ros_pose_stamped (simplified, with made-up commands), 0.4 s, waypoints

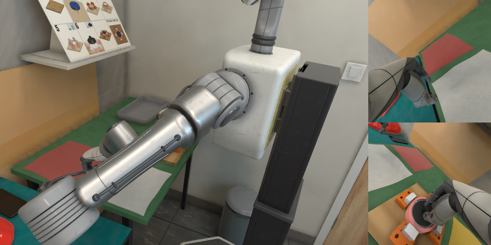R 438 -132 81, 0 0 -100, 91 41 0, 13, tips 16 35 134, 26 65 136, 6 63 135, -11 46 60. L 452 264 82, 0 -1 -100, -99 -16 0, 23, tips 14 -24 134, 16 -78 135, 7 -47 80, -11 -44 71. Base. Camera -118 771 696, 40 -79 -46, -86 -50 10
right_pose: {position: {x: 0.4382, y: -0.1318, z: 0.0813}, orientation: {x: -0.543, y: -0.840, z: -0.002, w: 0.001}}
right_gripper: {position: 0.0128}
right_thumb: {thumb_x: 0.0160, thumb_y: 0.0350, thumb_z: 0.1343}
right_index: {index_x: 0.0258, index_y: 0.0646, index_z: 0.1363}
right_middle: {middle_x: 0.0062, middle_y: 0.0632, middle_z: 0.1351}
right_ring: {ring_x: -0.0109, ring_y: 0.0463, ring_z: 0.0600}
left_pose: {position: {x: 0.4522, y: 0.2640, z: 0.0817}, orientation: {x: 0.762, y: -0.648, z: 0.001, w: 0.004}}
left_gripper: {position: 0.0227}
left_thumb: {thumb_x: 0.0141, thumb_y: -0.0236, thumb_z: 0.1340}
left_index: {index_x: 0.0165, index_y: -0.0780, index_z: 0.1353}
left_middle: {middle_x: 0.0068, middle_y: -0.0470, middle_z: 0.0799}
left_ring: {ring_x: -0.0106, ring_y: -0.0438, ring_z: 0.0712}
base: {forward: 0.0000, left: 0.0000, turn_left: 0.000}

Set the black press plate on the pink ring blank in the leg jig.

right_pose: {position: {x: 0.4382, y: -0.1318, z: 0.0773}, orientation: {x: -0.543, y: -0.840, z: -0.003, w: 0.001}}
right_gripper: {position: 0.0000}
right_thumb: {thumb_x: 0.0150, thumb_y: 0.0561, thumb_z: 0.1272}
right_index: {index_x: 0.0239, index_y: 0.0515, index_z: 0.1311}
right_middle: {middle_x: 0.0062, middle_y: 0.0565, middle_z: 0.1326}
right_ring: {ring_x: -0.0108, ring_y: 0.0454, ring_z: 0.0606}
left_pose: {position: {x: 0.4525, y: 0.2649, z: 0.0816}, orientation: {x: 0.758, y: -0.652, z: 0.001, w: 0.006}}
left_gripper: {position: 0.0225}
left_thumb: {thumb_x: 0.0142, thumb_y: -0.0237, thumb_z: 0.1340}
left_index: {index_x: 0.0164, index_y: -0.0788, index_z: 0.1356}
left_middle: {middle_x: 0.0066, middle_y: -0.0473, middle_z: 0.0798}
left_ring: {ring_x: -0.0105, ring_y: -0.0437, ring_z: 0.0712}
base: {forward: 0.0003, left: 0.0002, turn_left: 0.000}
